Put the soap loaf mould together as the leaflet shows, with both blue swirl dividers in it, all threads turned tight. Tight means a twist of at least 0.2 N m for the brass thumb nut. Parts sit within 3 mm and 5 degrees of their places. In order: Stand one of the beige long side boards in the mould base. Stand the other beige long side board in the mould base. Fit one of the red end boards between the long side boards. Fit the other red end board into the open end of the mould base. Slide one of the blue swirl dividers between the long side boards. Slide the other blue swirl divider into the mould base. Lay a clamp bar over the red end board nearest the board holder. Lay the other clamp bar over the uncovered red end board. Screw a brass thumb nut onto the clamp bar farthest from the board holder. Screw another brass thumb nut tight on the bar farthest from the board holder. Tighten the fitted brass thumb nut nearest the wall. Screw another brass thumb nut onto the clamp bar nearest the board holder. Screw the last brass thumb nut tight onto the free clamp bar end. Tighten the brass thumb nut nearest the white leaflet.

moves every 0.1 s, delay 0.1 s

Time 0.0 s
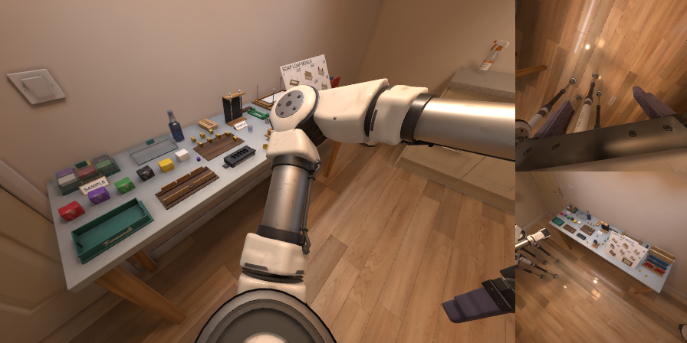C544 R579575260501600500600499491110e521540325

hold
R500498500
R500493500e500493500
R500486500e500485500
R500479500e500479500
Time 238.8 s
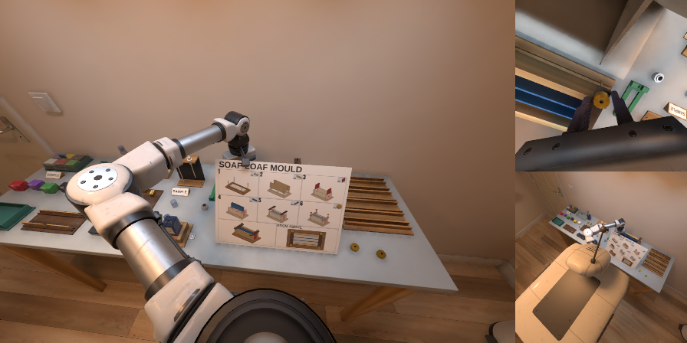C544 R485628377500600501422501437036e434565302

R500499500500438500500
R500500500500442501464
R500500500500462501500
R500500500500485500500
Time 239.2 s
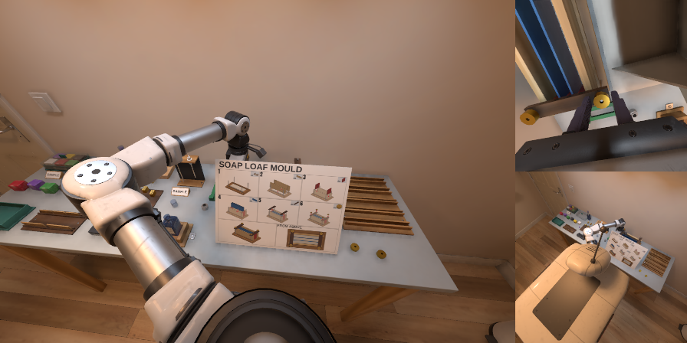C544 R485628377500600501495501400035e435561302

hold
hold
hold
R500500501501504500500
R500500501500522500500
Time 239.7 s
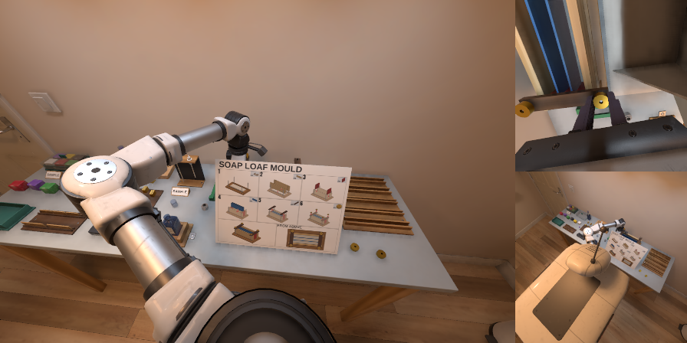C544 R485628377500600500501500400024e435560302

R500500501500542500500
R500500501500553499500
R500500501500555499500
R500500501500556499500
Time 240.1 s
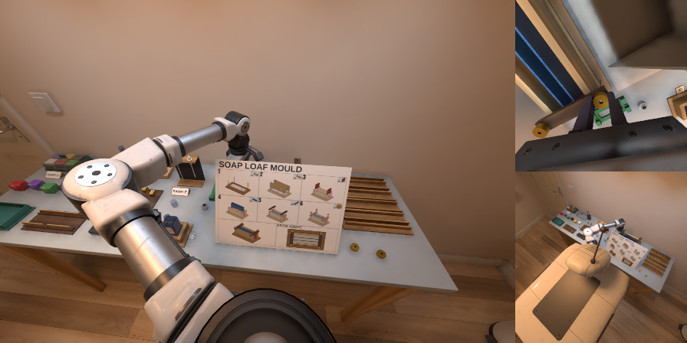C544 R485628377500600501454501411024e434562302

R500500501500556500500e498512501
R500500501500556500500
R500500501499555499500
R500500501499555500500
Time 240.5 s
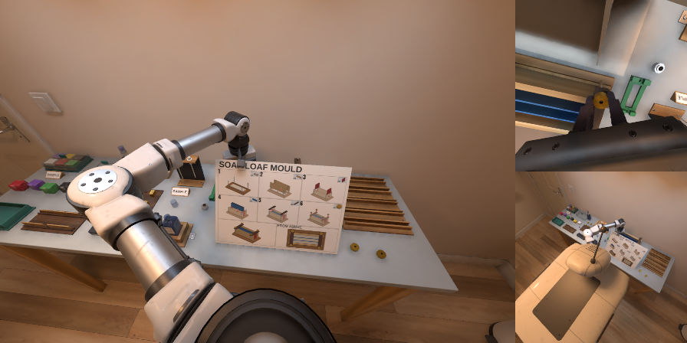C544 R485628377500600501404500471024e434566302

R500500501500556500500
R500500501500556499500
R500500501500556500500
R500500501500555500500
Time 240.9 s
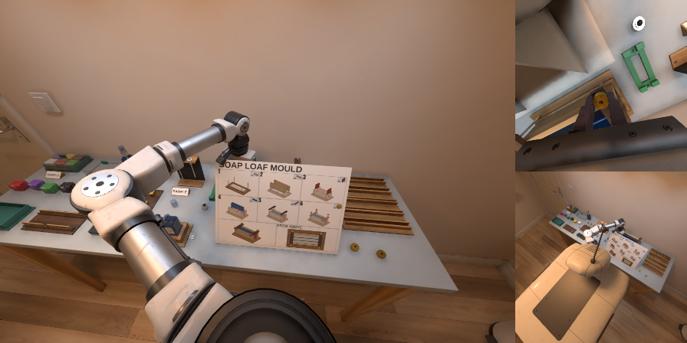C544 R485628377500600501408500538024e433569302

R500500501499555499500
R500500501499556499500
R500500501499552500512
R500500500500534500500
